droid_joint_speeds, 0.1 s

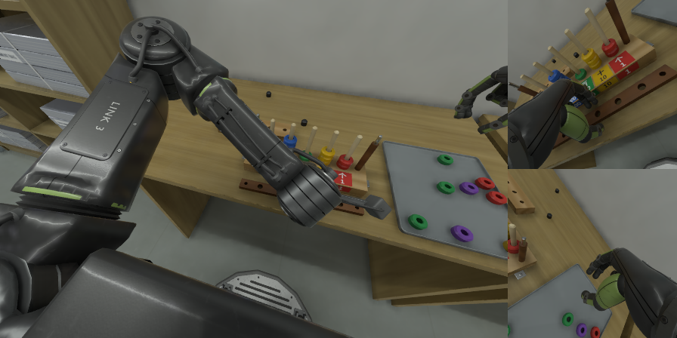R joints 95 63 -64 93 90 -83 6, 515 -321 1000, 3 0 -100, 90 43 3, 32, tips 15 24 124, 24 70 125, 6 70 125, -10 40 66, -22 39 59. L joints 107 8 -103 129 61 -94 125, 353 -24 830, 9 0 -100, -100 -3 -9, 38, tips 15 -20 124, 24 -73 125, 6 -74 126, -10 -40 66, -21 -40 59. Torso joints 261. Base. Camera 94 20 1224, 60 18 -78, 29 -96 0

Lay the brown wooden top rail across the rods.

[0.00, 0.00, 0.00, 0.00, 0.00, 0.00, 0.00, 0.67, 0.000, 0.000, 0.000, 0.000, 0.000, 0.000, 0.000, 0.000, 0.000, 0.000, 0.000, 0.000, 0.000, 0.000, 0.000, -0.09, -0.05, -0.11, -0.01, -0.13, 0.01, 0.07, 0.61, 0.000, 0.000, 0.000, 0.000, 0.000, 0.000, 0.000, 0.000, 0.000, 0.000, 0.000, 0.000, 0.000, 0.000, 0.000, 0.000, 0.000, 0.000, 0.00]
